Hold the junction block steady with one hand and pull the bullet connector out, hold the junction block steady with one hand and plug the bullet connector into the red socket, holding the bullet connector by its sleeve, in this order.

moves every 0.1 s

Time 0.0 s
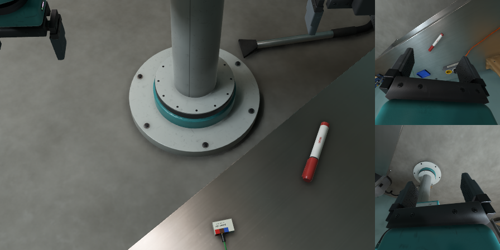C560 R439637363500600501400500494094 L563628371500600500600500505094

hold
R504501497 L500502498501498501500
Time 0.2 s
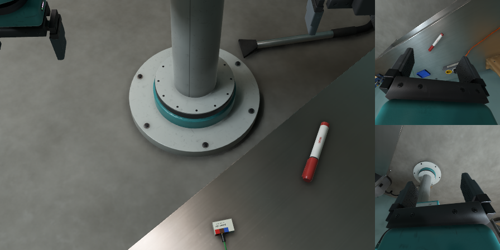C560 R439637363500600501400500494094 L563628371500600500600500505094

R510504494500499500500 L499504493503495502500
R522508486499498500500 L498509485505490503500
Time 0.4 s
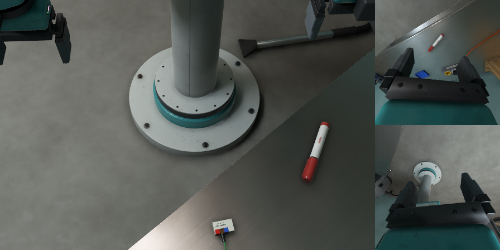C560 R441638362500600501400500494094 L563629370499600502600501508094

R534513478 L497514476507486504500
R541516473499498500500 L497517471508485504500
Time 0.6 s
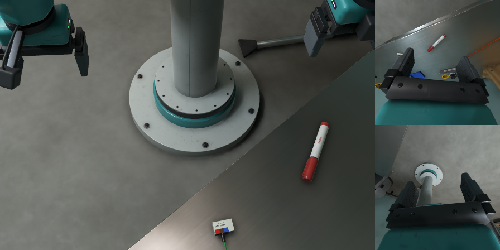C560 R450642356499600500400499492094 L563633363494600508598504521094

R542516472499498500471 L496518469508484504460
R543516472499498499500 L496517469508484505460
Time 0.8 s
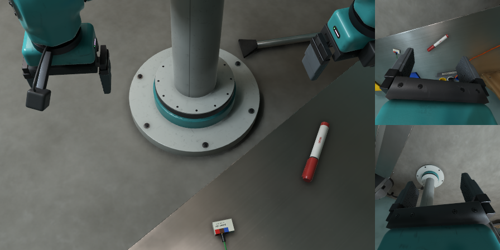C560 R460645350499600499400499491089 L562636356490599513594505534089

R543518472499498499500 L497518469508484505460
R542518473499498500500 L496517470507484505462
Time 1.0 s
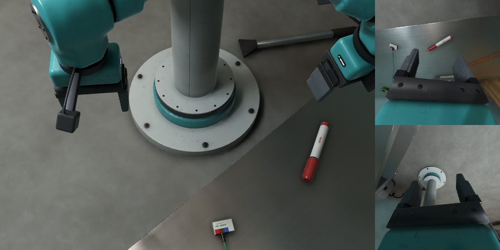C560 R469649344500600499401500489071 L561640350484597517589507545071

R543518472499497500500 L496518468507484505500
R542518474498498499500 L496517469508484505500
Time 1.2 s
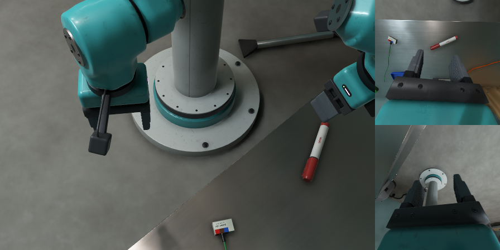C560 R479653338500600498401500487065 L560644343478595520583507556053

R542520473498498499500 L496518469508484505500
R541520473499498500500 L496517469507484505500
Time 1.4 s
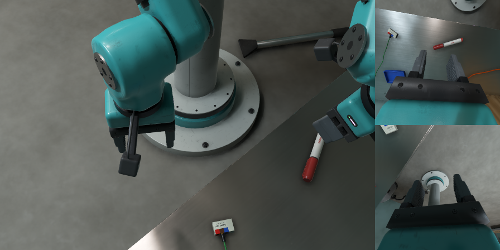C560 R486657333500600497401500486065 L560647338473594523577506564046

R541521473499498500500 L496517469507484505500
R542522473498497499500 L496518468508484505500
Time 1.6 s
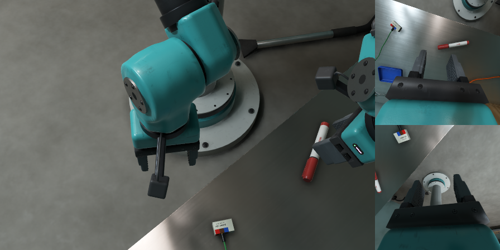C560 R497662326500600496401500484065 L559651329465591525566505575046

R540524474 L496517468508484505500
R538526475499498500500 L496517469508484505500
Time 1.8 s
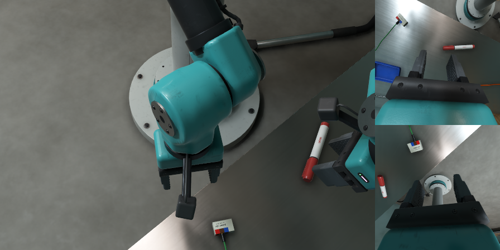C560 R506668321501600496402500483065 L558655322459588525556502583046

R538530475499498500500 L496518468508484505500
R530529480498498499500 L496515472508484505500
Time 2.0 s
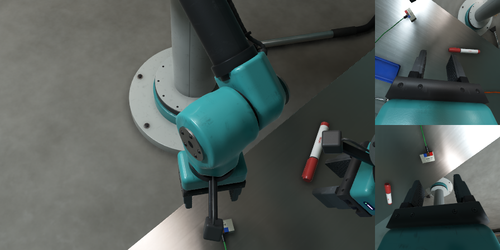C560 R514674316501600495402500481065 L557658315453584526546498589046

R520525486498498499500 L497511478508484505500
R511518491499498500500 L497507486506487504500
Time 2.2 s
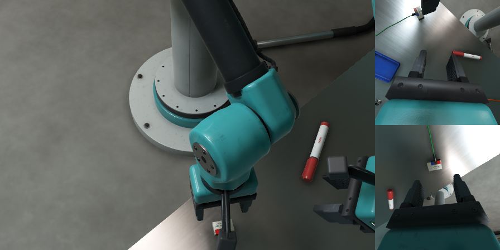C560 R518679313501600494402500479065 L556660311447581525535495594046

R505514495499498500500 L498506491504491503500
R502507499 L499502495502495501500
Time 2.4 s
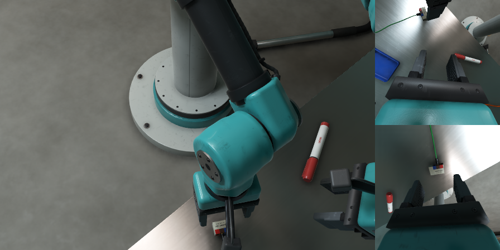C560 R518682312501600494402500478065 L556661310444580524530493595046

R500503500 L500502497
L500500499
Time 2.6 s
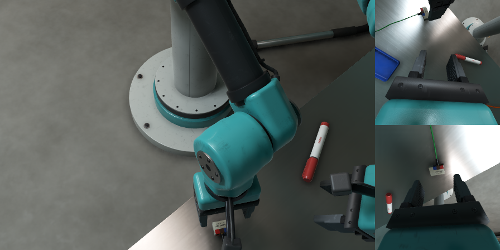C560 R519682313502600493402500478065 L556662309444580523529492595046

hold
R500500500
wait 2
R500504500500500500486
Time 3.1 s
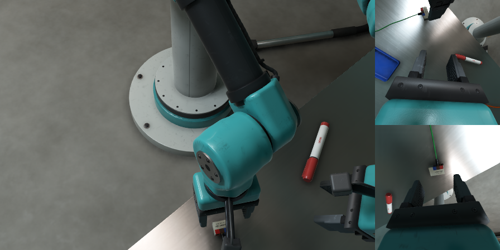C560 R518682313502600493402500478065 L556662309444580523529492595046

R500509499
R500515499
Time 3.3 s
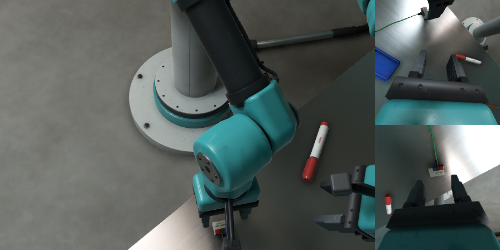C560 R518684312502600493402500478052 L556662309444580523529492595046

R500519499
R500518499
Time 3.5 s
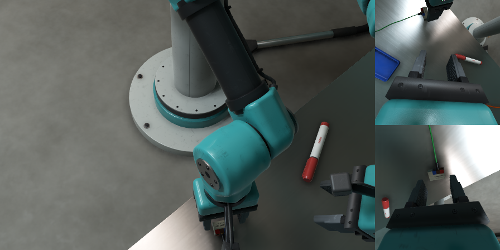C560 R519688312502600493402500478051 L556662309444580523529493595046

R500515499
R500511499
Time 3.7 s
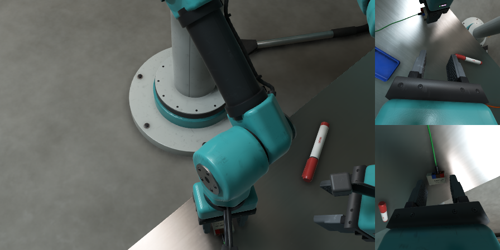C560 R519692312502600494402500478051 L556662309444580523529493595046

R500507499
hold
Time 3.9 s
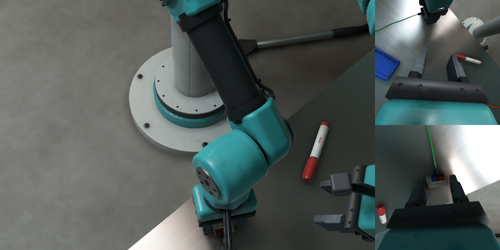C560 R519693312502600493402500478051 L556662309444580523529493595046

R500501500
R500500500500500500460
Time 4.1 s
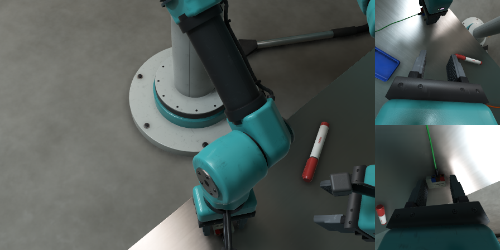C560 R519694312502600493402500478051 L556662309444580523529493595046

R500500500500500500460
R500500500500500500460
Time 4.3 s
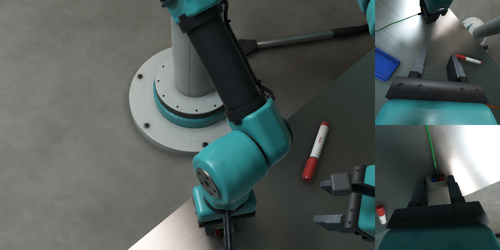C560 R519694312502600493402500478039 L556662309444580523529492595046

R500500500500500500462
hold
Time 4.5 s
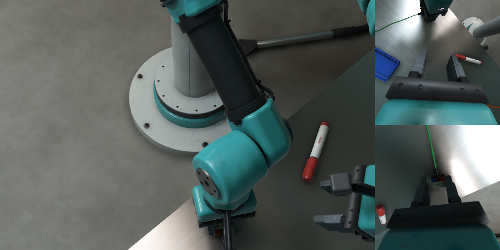C560 R519694312502600493402500478034 L556662309444580523529492595046

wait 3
R500499500
R500498500 L499500500500499501500
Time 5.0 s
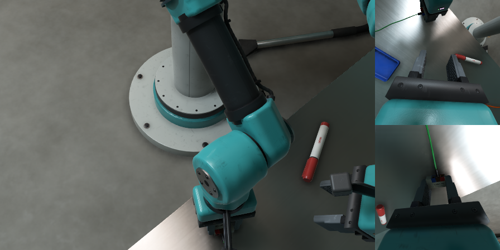C560 R519693312502600493402500478034 L556662309444580523529493595046

R500496500499496500500 L498501500501498501500
R500495500498492500500 L497501500501497501500
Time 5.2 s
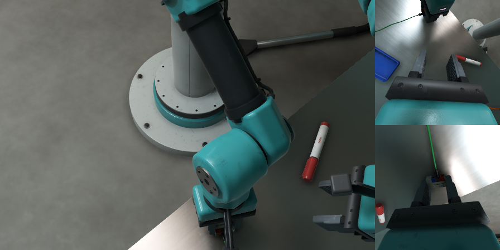C560 R519692312502600492403500474034 L556662309443579523527492596046

R500494500496488500500 L495502500501497501500
R500494499495484500500 L495502500501498500500
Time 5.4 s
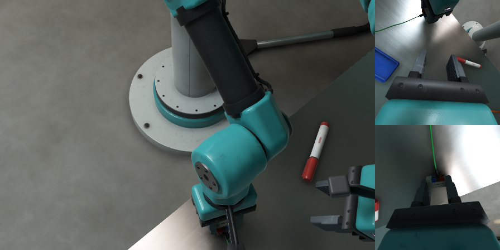C560 R519691312503599490406499465034 L554662309442578522525492596046

R500494499495483500500 L494503500501498500500
R500494500495483500500 L493503501501497501500
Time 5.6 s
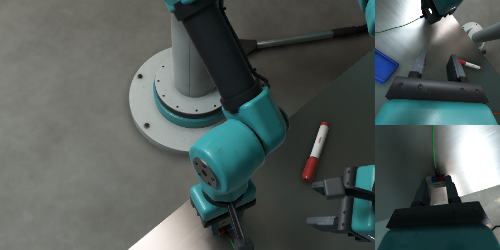C560 R519690312505599486412498453034 L553663309441578522524491597046

R500494500495483500500 L492503501502497501500
R500495500495483500500 L491504500
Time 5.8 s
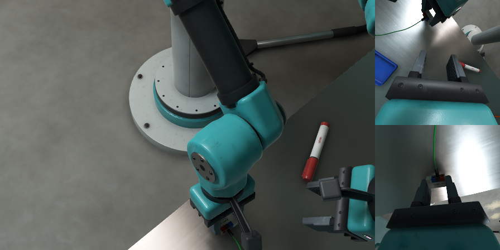C560 R519689312506599484417496444034 L552663309441577522522490597046

R500494499495483500500 L490506500501498501500
R500493500495482500500 L489506501501497501500
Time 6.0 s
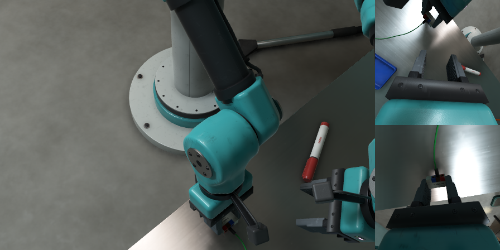C560 R519687311509598481427493432034 L549665309440577521520489597046

R500495501495483500500 L489506501501497501500
R500494501495483499500 L487506501501498501500
